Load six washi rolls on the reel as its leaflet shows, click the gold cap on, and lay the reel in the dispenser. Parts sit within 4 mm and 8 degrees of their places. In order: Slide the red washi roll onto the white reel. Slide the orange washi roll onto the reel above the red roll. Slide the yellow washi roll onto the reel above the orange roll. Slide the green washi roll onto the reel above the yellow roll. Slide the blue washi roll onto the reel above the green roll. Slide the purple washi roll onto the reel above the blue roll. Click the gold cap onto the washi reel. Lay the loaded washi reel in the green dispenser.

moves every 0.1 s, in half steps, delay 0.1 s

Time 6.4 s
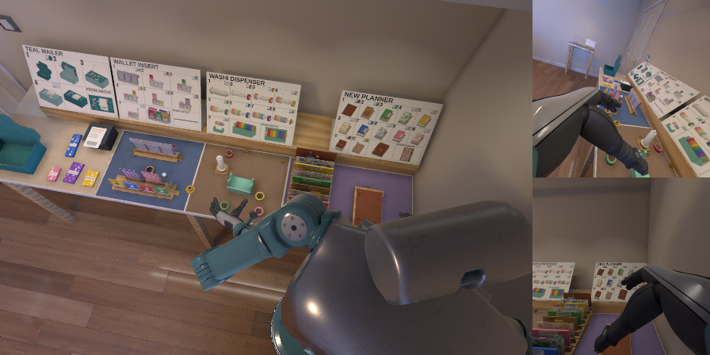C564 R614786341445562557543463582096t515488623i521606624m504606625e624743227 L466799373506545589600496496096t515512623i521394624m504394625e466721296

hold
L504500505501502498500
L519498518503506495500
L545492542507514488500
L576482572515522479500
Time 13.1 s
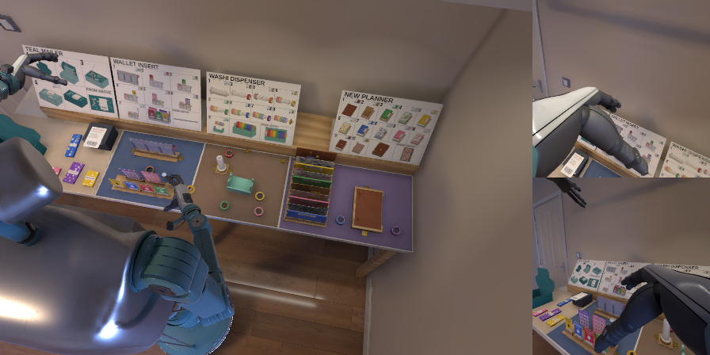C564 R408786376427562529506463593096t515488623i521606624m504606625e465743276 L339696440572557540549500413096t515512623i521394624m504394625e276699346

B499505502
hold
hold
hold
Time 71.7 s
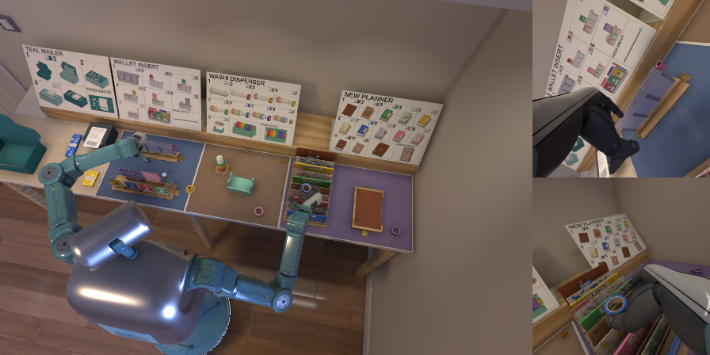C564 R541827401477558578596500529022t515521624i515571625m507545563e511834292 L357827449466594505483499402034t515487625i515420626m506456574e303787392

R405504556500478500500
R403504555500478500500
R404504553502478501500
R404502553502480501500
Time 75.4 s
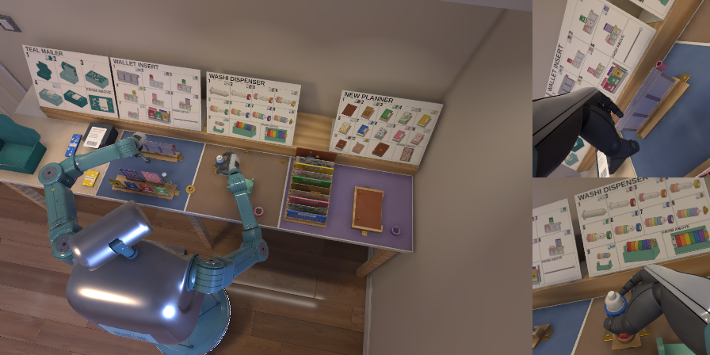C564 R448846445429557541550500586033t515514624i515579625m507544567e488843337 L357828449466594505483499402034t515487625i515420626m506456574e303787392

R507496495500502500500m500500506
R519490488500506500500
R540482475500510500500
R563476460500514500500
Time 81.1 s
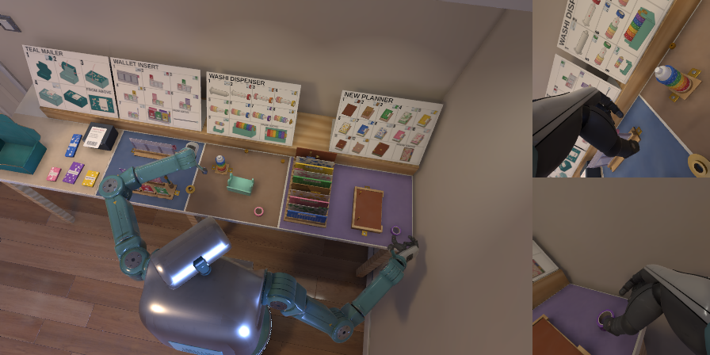C564 R645851353501558582600500499033t515513624i515580625m507544574e565835268 L416828437466594505483499401034t515487625i515420626m506456574e361787379

R502510501
R503522502
R503528502
R502524501
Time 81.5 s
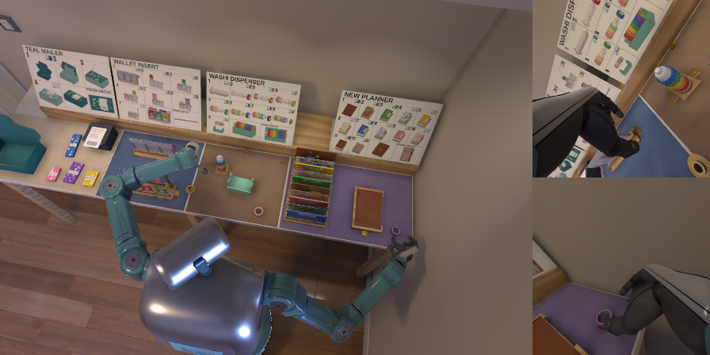C564 R645854354501558582600500499033t515513624i515580625m507544574e565835268 L416828436466594505483499401034t515487625i515420626m506456574e361787379

R503514499
hold
R500500500
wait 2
R500510512
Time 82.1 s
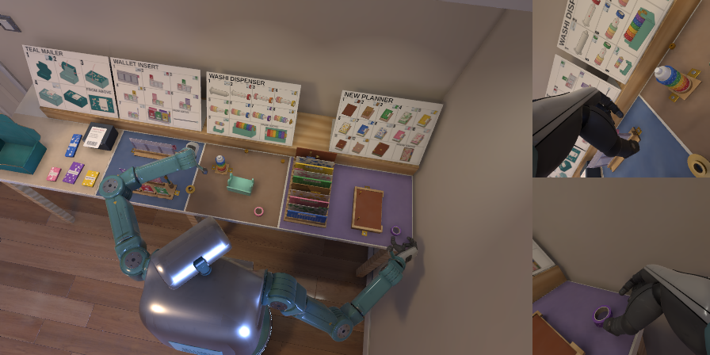C564 R645856354501558582600500499033t515513624i515580625m507544574e564836269 L416828436466594505483499401034t515487625i515420626m506456574e361787379

R499522525
R501532538
R501536542502500501500
R500532539
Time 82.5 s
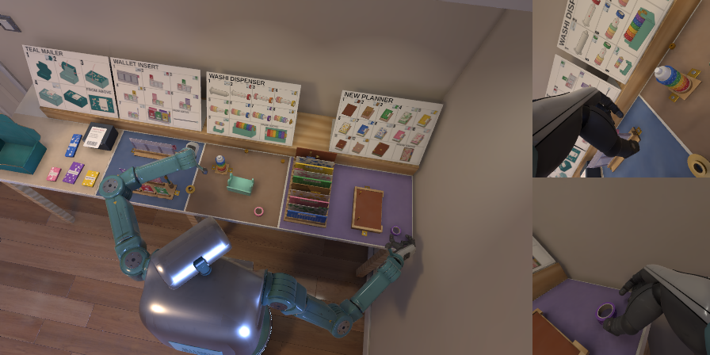C564 R646860358500558582600500499033t515513624i515580625m507544574e564837273 L416828436466594505483499401034t515487625i515420626m506456574e361787379

R500526532t500503500i500497500
R500514521t500505500i500495500
R499506509i500495500
Rt500504500i500495500
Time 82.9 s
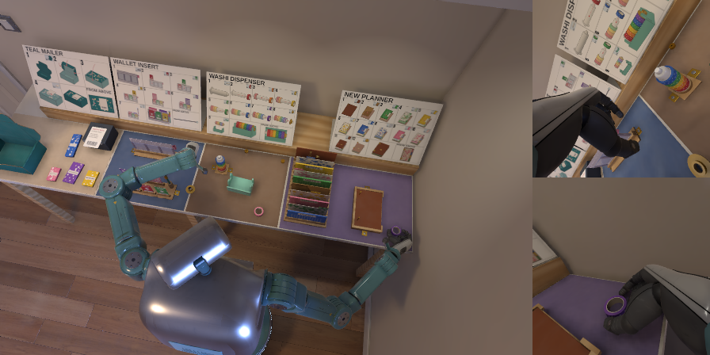C564 R646865365500557582600500500030t515516624i515578625m507544574e565838279 L416828437466594505483499401034t515487625i515420626m506456574e361787379

Rt500504500i500495500
Ri500495500
Rt500502500i501497500
Rt500509498i501491498m500500498
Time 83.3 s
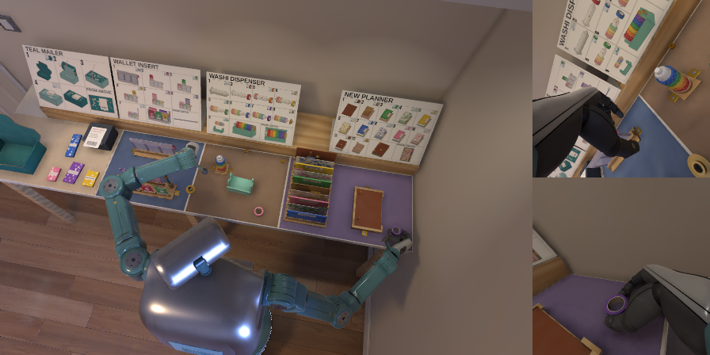C564 R645866365500557582600500500024t516519624i515573626m507544574e565838279 L416828436466594505483499401034t515487625i515420626m506456574e361787379

R497490501500498500500t501516497i502485496m500500497
R495474501500496500500t501518496i502483495m500500497
R481454510500490500500t501519496i502482496m500500497
R457436519500486500500m500500497
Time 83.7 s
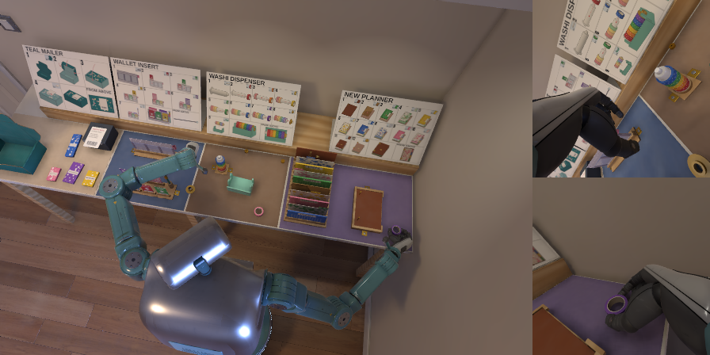C564 R644862365499557582600500502022t515520624i516570625m507544571e565838278 L416828436466594505483499401034t515487625i515420626m506456574e361787379

R436428527500482500500m500500497
R421430533500480500500m500500497
R413436538500480500500
R408444539500480500500m500500497
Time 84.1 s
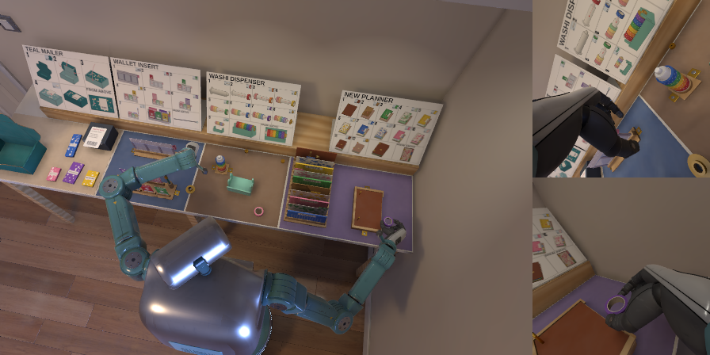C564 R630848371488557581599500514022t515521624i515571625m507544567e565837275 L416828436466594505483499401034t515487625i515420626m506456574e361787379

R405450540500480500500e503496495
R404454542500480500500t502519496m500500497
R402458542500480500500
R401464544502478501500
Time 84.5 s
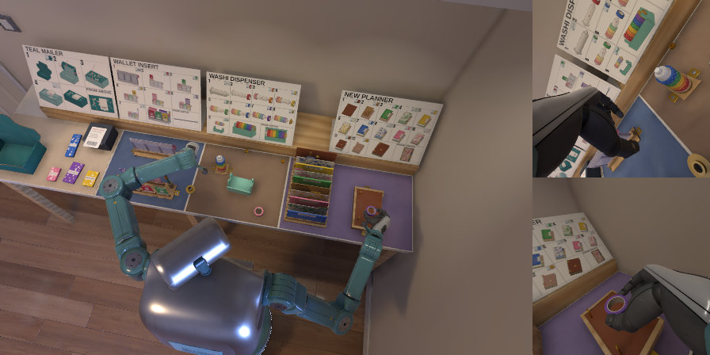C564 R610838380478558579596500528021t515521624i515571625m507544564e565837274 L416828436466594505483499401034t515487625i515420626m506456574e361787379

R398468545501478503500m500501499
R398472545499478502500
R398476545500480500500
R396482544500480500500
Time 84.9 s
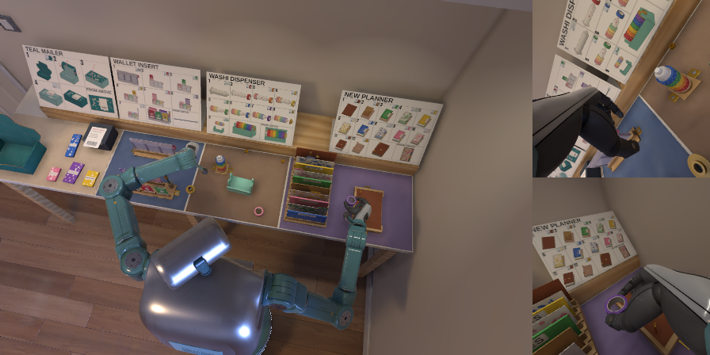C564 R588831389466558574591500542022t516521624i515571625m507545563e566837278 L416828436466594505483499401034t515487625i515420626m506456574e361787379

R396484544500478500500e505500535
R396486544500478500500e504498541
R395490546502478501500e500502548
R395494546502478501500
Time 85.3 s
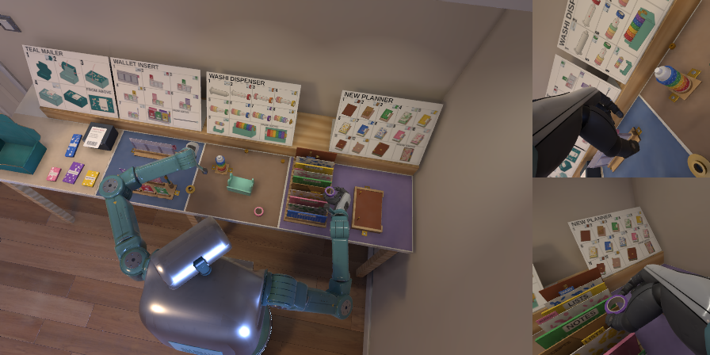C564 R565828398455558568584500555022t516521624i515571625m507545563e567837286 L416827436466594505483499401034t515487625i515420626m506456574e361787379

R395498546500478500500
R395498546500478500500
R393498545499478502500
R393500545499478502500
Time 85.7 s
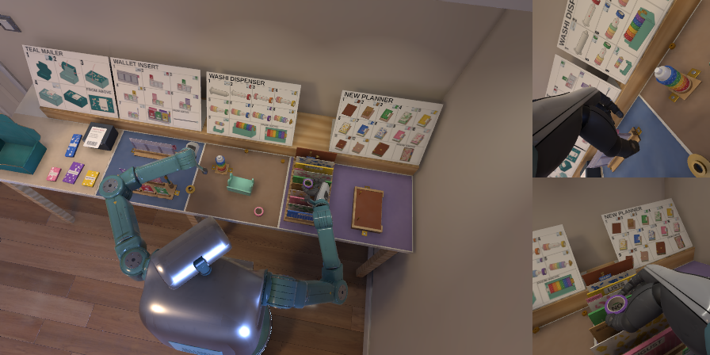C564 R543827407445558561574500567022t516521624i515571625m507545563e564839298 L416828436466594505483499401034t515487625i515420626m506456574e361787379

R394502547500478500500
R394504547500478500500
R395504546500478500500
R395506546502480501500
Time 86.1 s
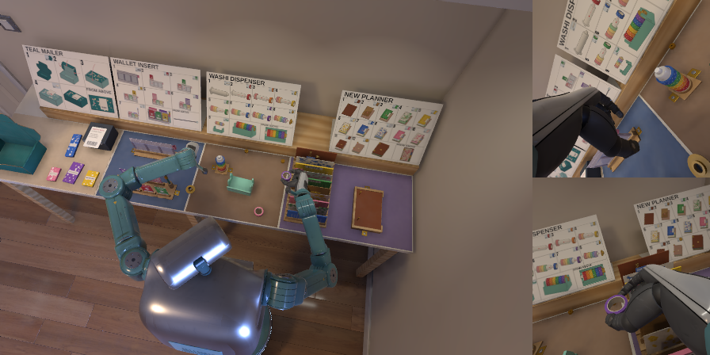C564 R520828416436558551563501578022t516521624i515571625m507545563e556842313 L416828437466594505483499401034t515487625i515420626m506456574e361787379

R395506546502480501500
R393504545500480500500
R393504545500478500500
R394504547500478500500e450486559
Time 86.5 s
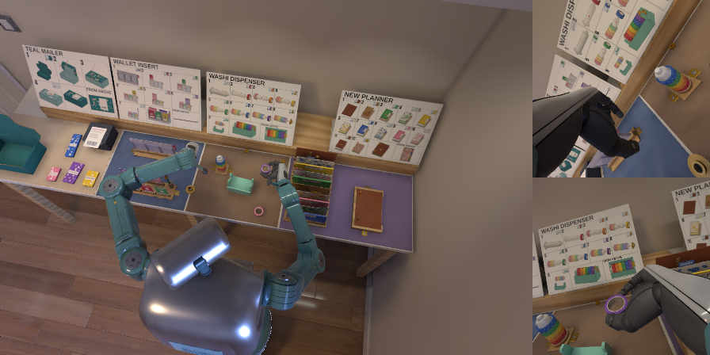C564 R497829425429558541550500586022t516521624i515571625m507545563e546842326 L416828436466594505483499401034t515487625i515420626m506456574e361787379

R395504546500480500500e448482558
R393502545500480500500e455472557
R392504546502480501500e472456560
R394504547502480501500e471448562
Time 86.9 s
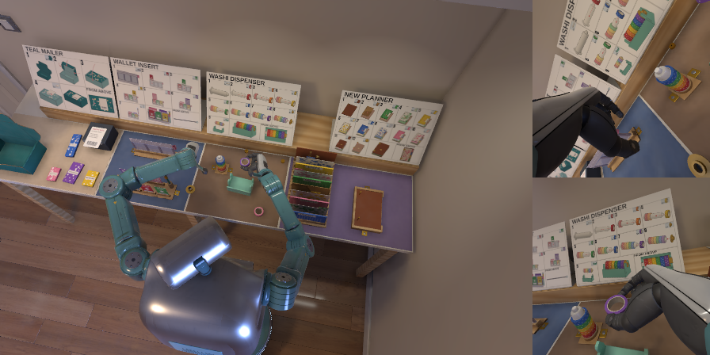C564 R474830434424558529536500593022t516521624i515571625m507545563e535838339 L416828436466594505483499401034t515487625i515420626m506456574e361787379

R400510546499480502500e452454555
R403514543499480502500e436462546
R417518535500484500500e439468534
R442522524500488500500
